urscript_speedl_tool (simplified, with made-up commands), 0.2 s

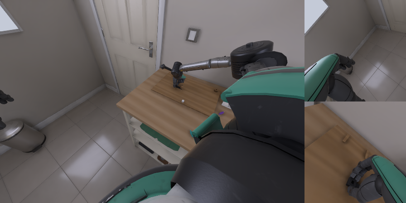R 196 503 644, 0 100 1, 56 0 83, 17, tips 15 31 124, 23 63 125, 6 63 125, -10 40 60, -21 40 54. L -435 249 182, 0 100 0, 60 0 -80, 96, tips 15 12 123, 21 -106 124, 4 -106 125, -13 -107 122, -28 -104 102. Base. Head -37 46. Camera 528, 1 74 68, 100 -2 0

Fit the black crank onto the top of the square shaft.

right: speedl(in_tool([-0.002, 0.002, -0.068, 0.00, 0.00, 0.00]), a=5)
right: rq_move(250)
right: set_thumb([0.000, 0.000, 0.000])
right: set_index([0.000, 0.000, 0.000])
right: set_middle([0.000, 0.000, 0.000])
right: set_ring([0.000, 0.002, -0.007])
right: set_little([-0.002, 0.003, -0.006])
left: speedl(in_tool([0.000, 0.000, 0.000, 0.00, 0.00, 0.00]), a=5)
left: rq_move(0)
left: set_thumb([0.000, 0.000, 0.000])
left: set_index([0.000, 0.000, 0.000])
left: set_middle([0.000, 0.000, 0.000])
left: set_ring([0.000, 0.000, 0.000])
left: set_little([0.000, 0.000, 0.000])
set_base([0.000, 0.000, 0.00])
set_head([0.00, 0.00])
